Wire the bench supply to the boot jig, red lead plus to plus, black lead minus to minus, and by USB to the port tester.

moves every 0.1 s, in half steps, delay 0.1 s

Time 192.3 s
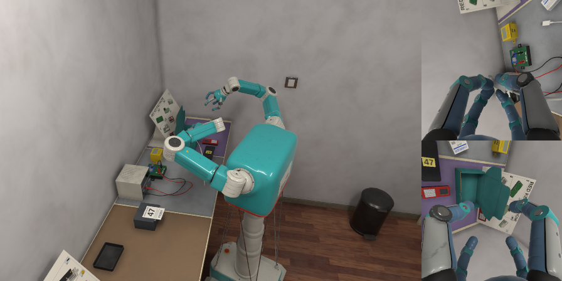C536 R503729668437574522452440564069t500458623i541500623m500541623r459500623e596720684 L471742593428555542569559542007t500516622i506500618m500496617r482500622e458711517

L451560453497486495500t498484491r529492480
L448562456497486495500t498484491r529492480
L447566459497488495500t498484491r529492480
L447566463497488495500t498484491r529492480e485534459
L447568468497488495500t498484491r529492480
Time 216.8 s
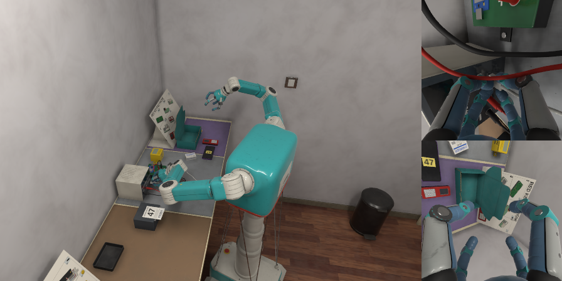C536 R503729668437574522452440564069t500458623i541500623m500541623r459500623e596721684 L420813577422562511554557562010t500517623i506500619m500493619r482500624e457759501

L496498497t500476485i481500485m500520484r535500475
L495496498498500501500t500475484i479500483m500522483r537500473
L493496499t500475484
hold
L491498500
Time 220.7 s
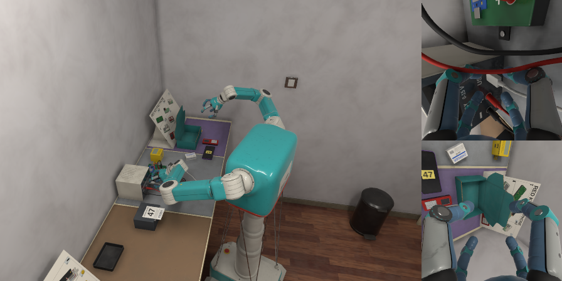C536 R497740659438574526459440569069t500458623i541500623m500541623r459500623e588725684 L420813576422561510553558561044t500530623i528500623m500472623r471500623e457759501

R462576438496530506500 L522480496t500499500r501500500
R460576439496534506500 L527474496
R460576439495536507500 L527468492
R460576439495538507500 L522460485e490480489
R462578443495538509500 L520446477e485470478
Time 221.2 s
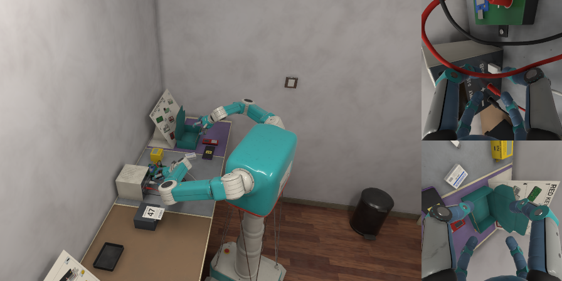C536 R486762644444572541485442580069t500459623i541500623m500541623r459500623e563739677 L426807575422562510553558561043t500529623i528500623m500472623r471500623e456758500

R462578443497538508500 L520432468500500500500e483466468
R462580443497538508500 L520422459501502497500e481460456
R460580444498536510500 L517416452500506496500e482452449
R460580448498534510500 L511414448501506493500
R461582450497532508500 L507414446501506493500
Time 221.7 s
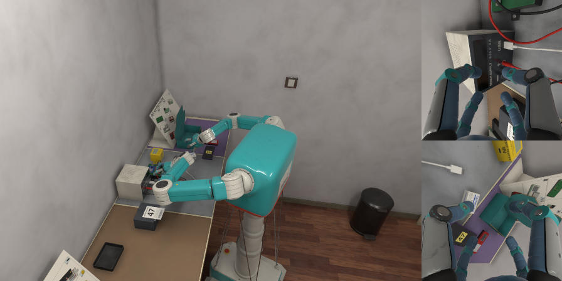C536 R474784630455569558518444581069t500459623i541500623m500541623r459500623e542755658 L431788564424563512557557560043t500529623i528500623m500472623r472500623e451748490

R462582454499528507500e464542420 L501418442501508493500
R462580458499526507500e470534423 L498418439501508493500
R467572469498520505500 L495418438498508492500
R475562481499512503500 L495422438498506492500e511442426
R481546493499508503500 L493422439501506493500e519442424
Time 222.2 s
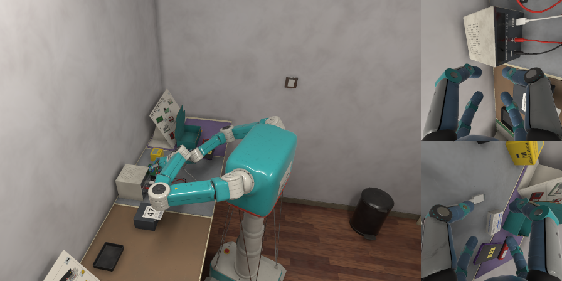C536 R464806620467567566540447574069t500459623i541500623m500541623r459500623e533766637 L430766549430569518565552556043t500529623i528500623m500472623r472500623e451734471

R489530501 L494424441502506495500
R496516502 L494434445500504496500
L495446456498504496500
L496460469
L498470477
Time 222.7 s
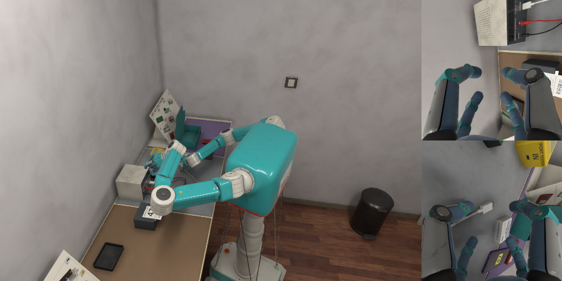C536 R462812620468567567543447573069t500459623i541500623m500541623r459500623e532768632 L428750535434572521570549553043t500529623i528500623m500472623r472500623e456721453

L500482487
hold
hold
hold
R501498502t500508500i493500500m500493500r507500500
